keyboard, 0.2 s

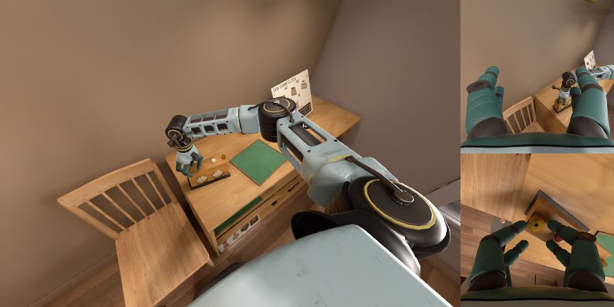R -166 541 389, 0 100 -1, 51 1 86, 30, tips 19 -23 131, 19 23 131, -19 23 131, -19 -23 131. L -375 111 132, 7 14 99, 100 1 -7, 112, tips 19 66 131, 19 -66 131, -19 -66 131, -19 66 131. Base. Head -33 48. Camera 673, 0 75 66, 100 0 0

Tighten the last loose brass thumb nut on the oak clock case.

R> x6 thumb 0 5 0 index 0 -5 0 middle 0 -5 0 ring 0 4 0
